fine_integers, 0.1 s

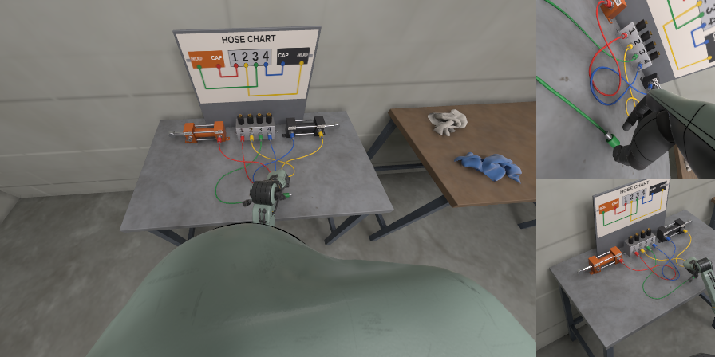R 427 -214 58, -14 -40 -91, 95 -32 -1, 19, tips 20 29 149, 20 83 150, 8 52 90, -14 48 80. Base. Head -20 57. Camera 95 -24 751, 51 -19 -84, -35 -94 0
42655,-21417,5759,23122,16676,-5164,1882,1957,2946,14885,1992,8279,15011,833,5197,8966,-1364,4807,7960,0,0,0,-3535,10022

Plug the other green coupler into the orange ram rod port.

42681,-22283,3351,23025,16691,-5067,1870,1932,2932,14821,2010,8262,14970,828,5209,8988,-1367,4873,7916,1,0,-6,-3532,10021
